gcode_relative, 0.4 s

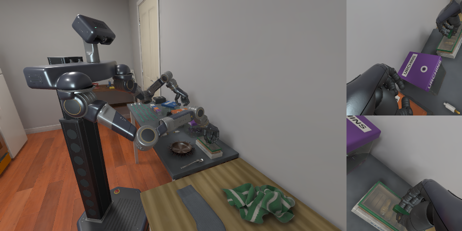R 643 82 66, 3 0 -100, 83 55 2, 7, tips 16 35 124, 21 57 125, 4 57 125, -12 51 122, -28 53 109. L 458 320 193, 0 0 -100, -100 1 0, 6, tips 17 -32 106, 18 -63 108, 6 -43 74, -10 -40 66, -21 -39 59. Base. Camera 531 -767 559, -12 92 -37, 99 13 1

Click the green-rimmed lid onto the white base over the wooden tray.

T1 G91 G1 X-0.4 Y0.0 Z-7.1 A0.0 B0.0 C0.0 S0.0
T2 G91 G1 X0.0 Y0.0 Z0.0 A0.0 B0.0 C0.0 S6.5
